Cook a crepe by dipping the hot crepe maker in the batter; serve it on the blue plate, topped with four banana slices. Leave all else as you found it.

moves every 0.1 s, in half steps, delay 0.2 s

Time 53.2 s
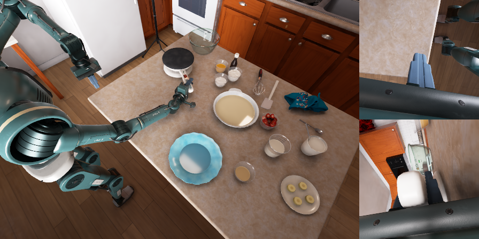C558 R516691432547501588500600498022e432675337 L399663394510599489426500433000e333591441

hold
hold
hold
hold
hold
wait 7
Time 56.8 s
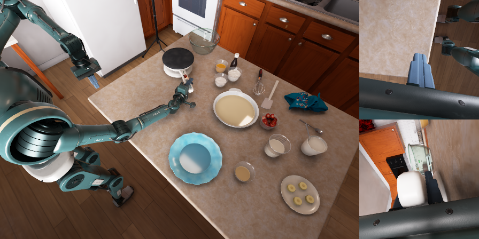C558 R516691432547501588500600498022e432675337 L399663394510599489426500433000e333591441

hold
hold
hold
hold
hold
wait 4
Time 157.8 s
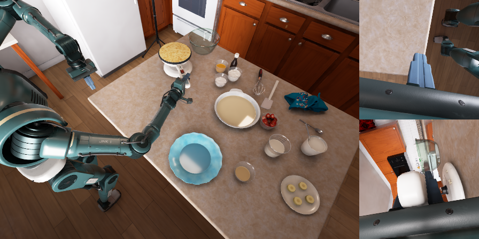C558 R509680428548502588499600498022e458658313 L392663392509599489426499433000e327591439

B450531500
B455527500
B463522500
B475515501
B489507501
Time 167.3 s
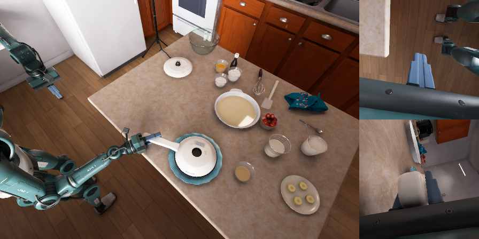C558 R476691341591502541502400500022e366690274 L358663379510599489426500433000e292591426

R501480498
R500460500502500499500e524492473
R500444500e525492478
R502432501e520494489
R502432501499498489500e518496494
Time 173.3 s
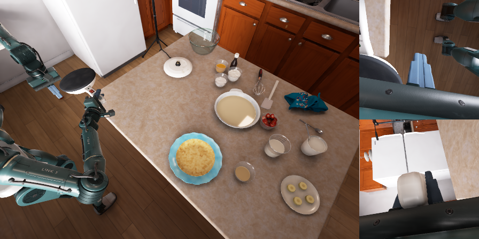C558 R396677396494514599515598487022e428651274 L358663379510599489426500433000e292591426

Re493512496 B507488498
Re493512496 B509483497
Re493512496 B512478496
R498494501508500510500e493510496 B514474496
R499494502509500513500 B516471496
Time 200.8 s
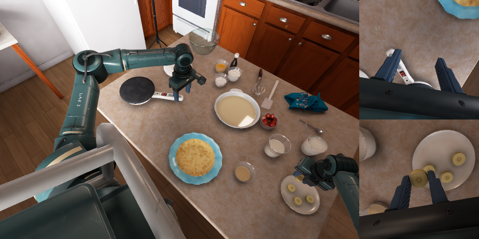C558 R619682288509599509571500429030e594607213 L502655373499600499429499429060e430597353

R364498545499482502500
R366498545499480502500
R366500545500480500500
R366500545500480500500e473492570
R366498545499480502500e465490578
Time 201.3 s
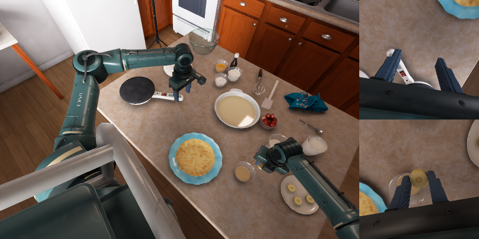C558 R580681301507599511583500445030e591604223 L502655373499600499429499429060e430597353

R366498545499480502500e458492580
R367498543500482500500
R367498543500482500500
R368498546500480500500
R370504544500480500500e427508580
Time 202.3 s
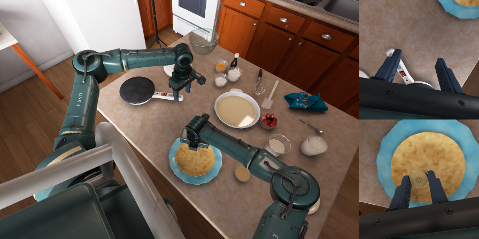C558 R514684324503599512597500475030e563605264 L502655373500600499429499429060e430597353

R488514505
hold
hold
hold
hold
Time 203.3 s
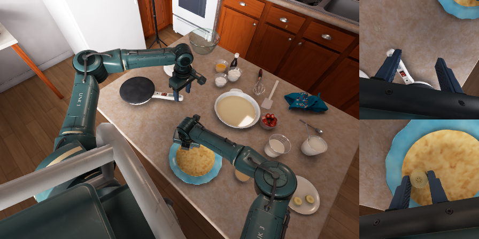C558 R508691327503599512598499478030e556611268 L502655373500600499429499429060e430597353

R494536513
R496532507
R499524502
R500516500
R500510500500500500510
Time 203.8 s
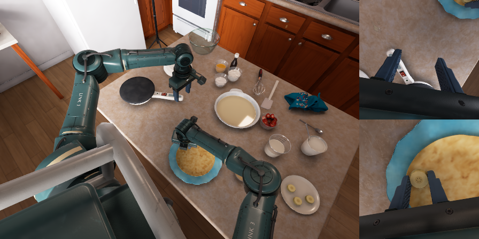C558 R506699330503599512598499478030e551618271 L502655373499600499429499429060e430597353

R500510500500500500500
hold
hold
hold
hold
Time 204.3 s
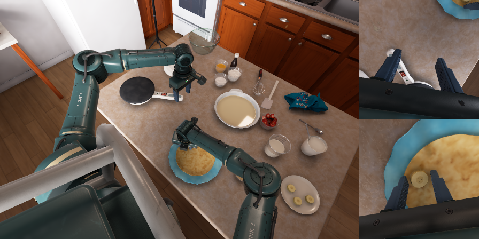C558 R507700330503599512598500478039e552619270 L502655373499600499429499429060e430597353

R498498499
R496484499e500480500
R498456501
R502432499
R514424493500504500500
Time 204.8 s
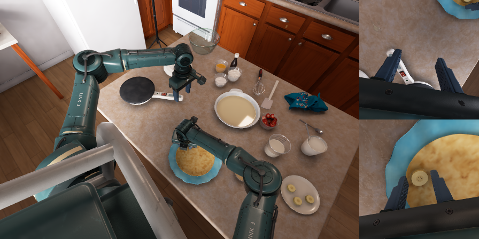C558 R506698330503599512598500478040e552617271 L502655373499600499429499429060e430597353

R533430486500510500500
R557448474500518500500e547460469
R582468464500524500500e561466456
R603486453500532500500e574474441
R615498448500536500500e576486433
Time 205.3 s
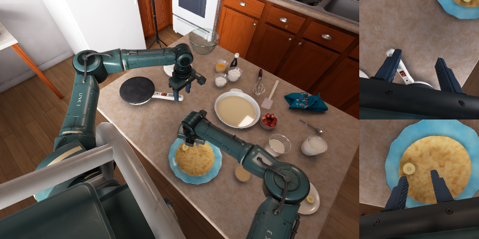C558 R515681326504599512595500469040e559606266 L502655373500600499429499429060e430597353

R622502445498538499500e574488424
R622502443498538499505e566492422
R620502445498538499500e561494417
R620502445500538500500e552496419
R622500445500538500500e547498415
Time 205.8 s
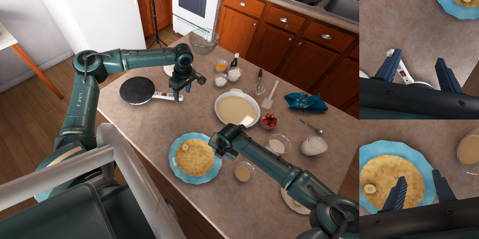C558 R546680312508599510580500439045e578602248 L502655373500600499429499429060e430597353

R622502443498538499500e537498421
R620502445498538499500
R622502445500538500500
R622502445500538500500
R621502443498538499500e514502438
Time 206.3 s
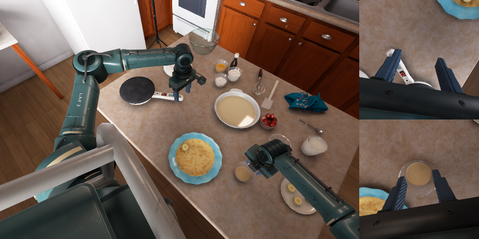C558 R578681297510599507554500416045e590602226 L502655373500600499429499429060e430597353

R620500445498538499500e509502449
R621500447500538500500e507506456
R622502445500538500500e506512462
R620502445501536498500e505510474
R609502448501534498500e503510482
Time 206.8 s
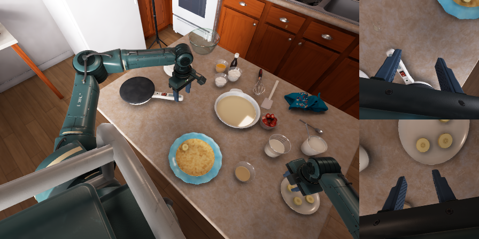C558 R611681282511599502521500402045e594604210 L502655373500600499429499429060e430597353

R597502455500530500500e502510494
R571502467498522499500
R544500481499514498500
R519500492
R504500499500502500500
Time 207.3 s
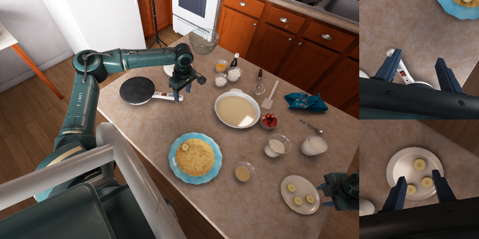C558 R635681270512599499495500400045e594606206 L502655373500600499429499429060e430597353

hold
hold
R500510500500504500500
R498522499500510500500
R498542499500518500500
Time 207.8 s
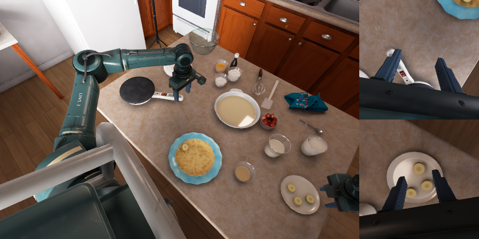C558 R637682270512599499493500400045e594607207 L502655373499600499429499429060e430597353

R496558501500522500500
R496564501500520500500
R498558499500512500500
R500548500501506498500
R500540500
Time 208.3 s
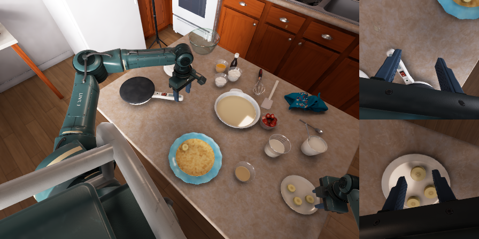C558 R636693270512599497478499402045e594612210 L502655373499600499429499429060e430597353

R500528500500500500500e499508512
R500516500
hold
R500502500
R500502500500500500497
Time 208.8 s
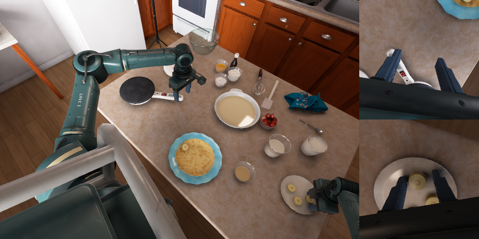C558 R636702270512599497476500403045e594617212 L502655373500600499429499429060e430597353

hold
R500500500
R501500498500500500497
hold
R500500500500500500497
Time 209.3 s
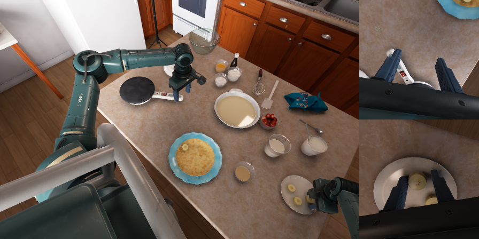C558 R636703270512599497476500403042e594617213 L502655373500600499429499429060e430597353

hold
R500500500500500500497
R500500500
R500500500500500500497
hold
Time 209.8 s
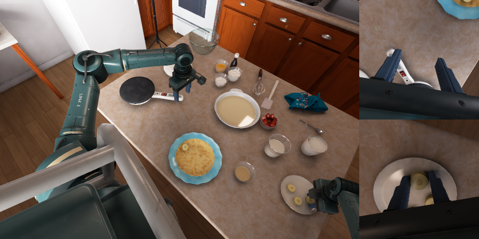C558 R636703270512599497476500403033e594617212 L502655373500600499429499429060e430597353

hold
hold
hold
R500488500
R500474500
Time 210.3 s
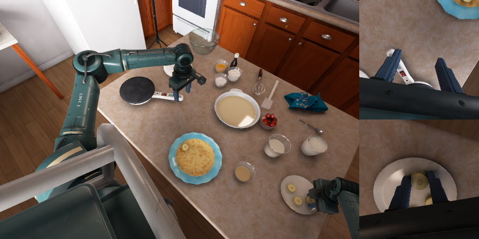C558 R636703270512599497476500403030e594617212 L502655373500600499429499429060e430597353

R500452500500500500497
R498434501500498500496
R486424507500494500500
R469430515500488500500
R445448527500478500500e498464491
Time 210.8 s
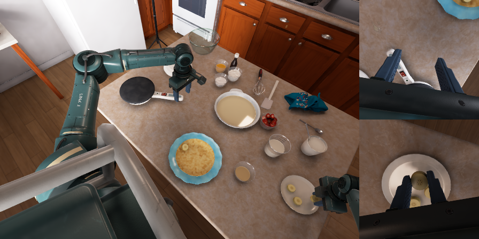C558 R636693270512599497476500403028e594612210 L502655373500600499429499429060e430597353

R421466539500466500500
R398484550500456500500
R386494555500452500500
R381498558500450500500e495488536
R379498559500450500500e492488546
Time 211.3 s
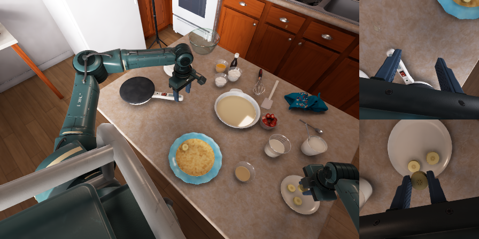C558 R616681279513599501505500400027e594605208 L502655373499600499429499429060e430597353

R379498559499450502500e489488549
R379500557499450502500e487494559
R379498557500450500500e483496564
R379500557500450500500e478496569
R379500557500450500500e473500571
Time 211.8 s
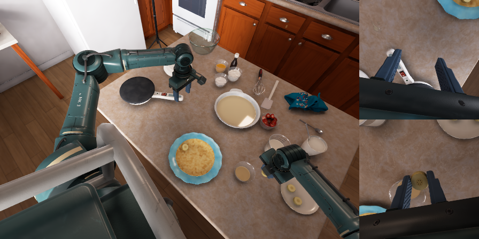C558 R584681295511599506549499413027e592602220 L502655373499600499429499429060e430597353

R379498557501448502500e465500578
R379498557501448502500e458500580
R381498558500450500500
R384506554500452500500
R394514551502456501500
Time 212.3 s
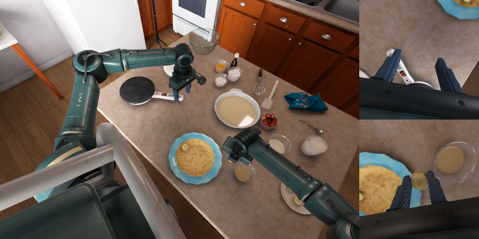C558 R552680310507599510584500445027e583601240 L502655373499600499429499429060e430597353

R413528541502464501500
R434536530500474500500e459524545
R459534520499484502500e471520530
R479524511499490502500e483510516
R493512504502496501500e494508507
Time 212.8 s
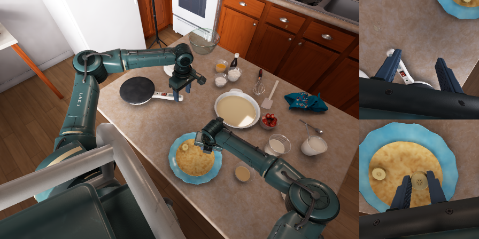C558 R528687321504599512597499475027e570607257 L502655373499600499429499429060e430597353

hold
R500500500
R500500500500500500500
hold
R500506500
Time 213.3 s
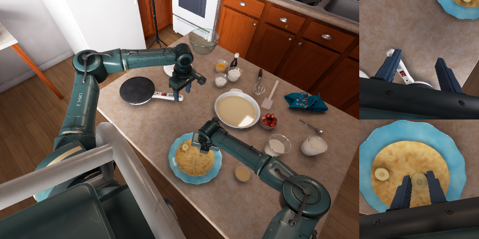C558 R526689322503599512598500478027e568609259 L502655373500600499429499429060e430597353

R500514500
R502526501
R502534501
R500536500
R500534500
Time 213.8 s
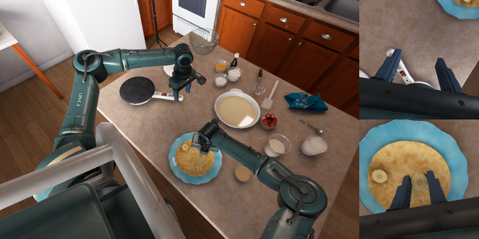C558 R526693322503599512598500478027e568611260 L502655373500600499429499429060e430597353

R500530500
R500524500
R498516499
R500508500500500500512
R500504500
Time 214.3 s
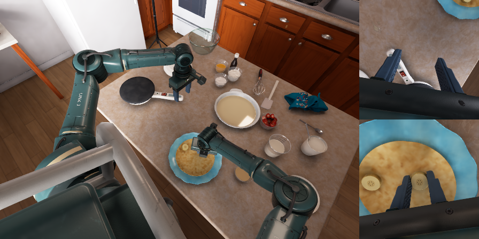C558 R526701322503599512598500478027e567616260 L502655373500600499429499429060e430597353

hold
hold
hold
hold
R500488500
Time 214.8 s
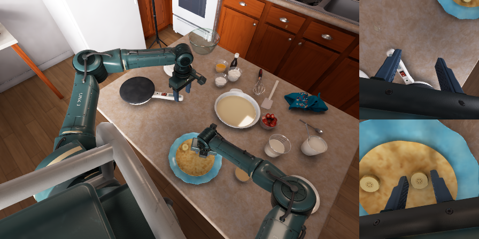C558 R526701322503599512598500478039e567617261 L502655373500600499429499429060e430597353

R500474500e502478501
R500450500
R502432499
R516424494500508500500
R533432486500518500500
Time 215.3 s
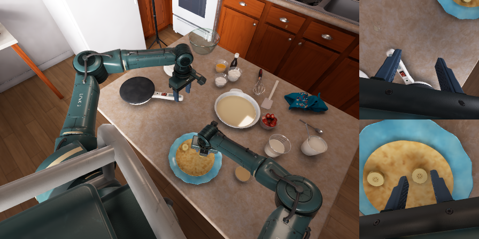C558 R526694322503599512598500478039e568613260 L502655373500600499429499429060e430597353

R560450475500530500500e535460460
R584470462500542500500
R608488452498554499500
R620498447498562501505
R624502446500564500500e550494422
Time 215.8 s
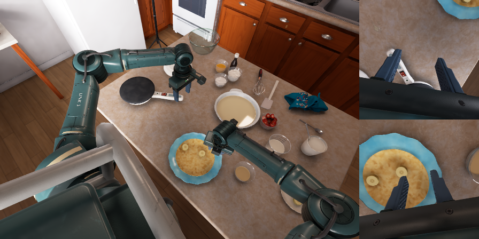C558 R541680316506599511589500454039e576603251 L502655373500600499429499429060e430597353

R624502444500564500500e540492426
R624502446498564499500e533494428
R624502446498562499500e528500433
R624502444498562499500e523500436
R624502444500564500500
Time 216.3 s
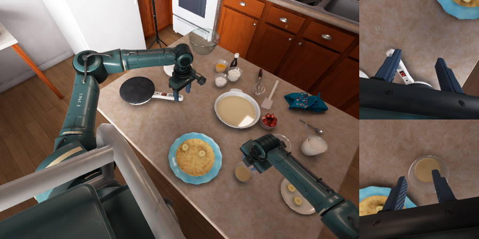C558 R574681301511599506548500412044e588602231 L502655373500600499429499429060e430597353

R622502445500564500500
R620502445500562500500
R613502449498558499500e508508471
R599502456498552499500e504504485
R573502467501538498500e503502490
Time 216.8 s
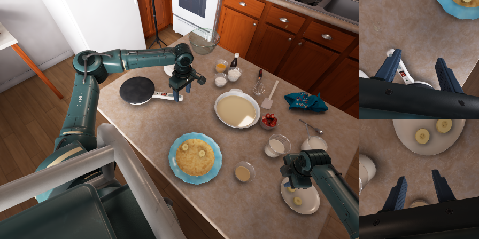C558 R607681286512599499492500400044e593604216 L502655373500600499429499429060e430597353

R545502479501522498500
R521500491500510500500
hold
hold
hold
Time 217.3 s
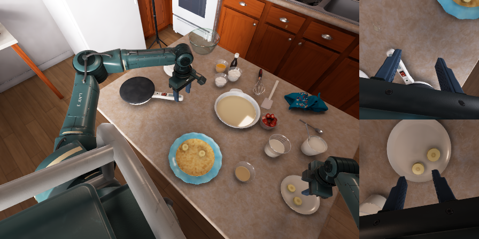C558 R621681280511599496467500405044e593605213 L502655373499600499429499429060e430597353

R501502498501492498500
R502506494501482498500
R504512486500466500500
R503518482500450500500
R504522476500440500500
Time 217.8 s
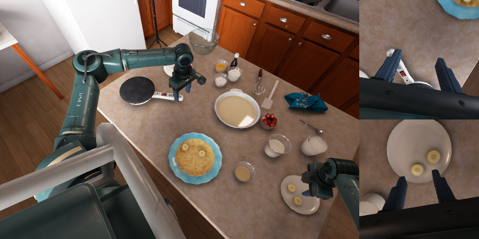C558 R621682279512599497476500403044e594605212 L502655373500600499429499429060e430597353

R505526474500434500500
R505526474500432500500e502508468
R504526476501434498500e501504471
R504526478501442498500
R503530482500450500500
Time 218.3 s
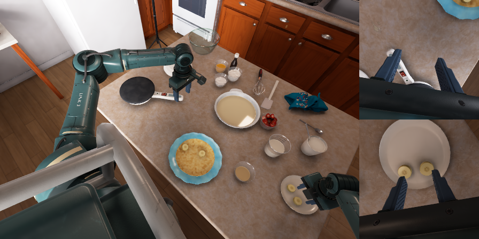C558 R622688273512599503527500404044e595608204 L502655373500600499429499429060e430597353

R504534486500462500500
R503538490502474501500
R502538494502484501500
R501536496
R500526500
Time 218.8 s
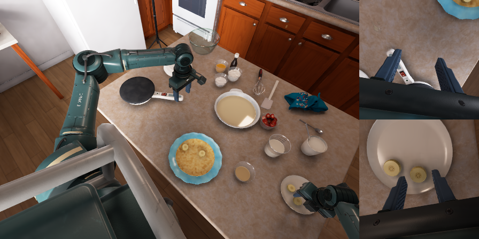C558 R623697269510599508564500423044e595612199 L502655373500600499429499429060e430597353

R500516500500500500497
R500508500500500500496
hold
R499500502500500500497
hold
